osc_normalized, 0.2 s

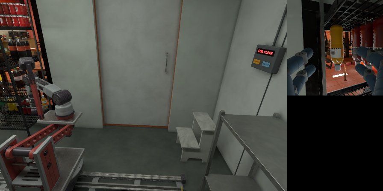R 714 528 436, 88 36 -31, -38 93 1, 80, tips 18 -48 147, 18 48 147, -18 48 147, -18 -48 147. Base. Camera -1012 -782 1398, 92 1 -39, 3 -100 3

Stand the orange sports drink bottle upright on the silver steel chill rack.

[0.246, 0.128, -0.021, 0.010, -0.033, -0.056, -0.27, 0.000, 0.000, 0.000, 0.000, 0.000, 0.000, 0.000, 0.000, 0.000, 0.000, 0.000, 0.000, 0.000, 0.000, 0.000]
